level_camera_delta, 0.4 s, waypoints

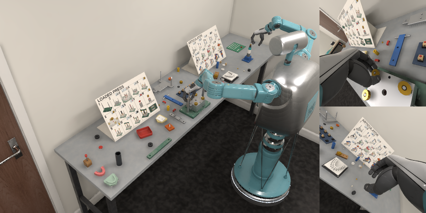R 741 1091 2046, 0 100 0, -75 0 66, 29, tips 15 25 124, 23 69 125, 7 69 125. L 204 1299 1622, 0 100 1, 96 0 27, 20, tips 16 -30 123, 23 -65 125, 6 -66 125. Base. Camera 1388, 0 64 76, 100 0 0

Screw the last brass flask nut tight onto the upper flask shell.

R500500500500500500499t500501500i500500500m500500500 L500500501499438500485t501484495i499507498m500508497 B500500500
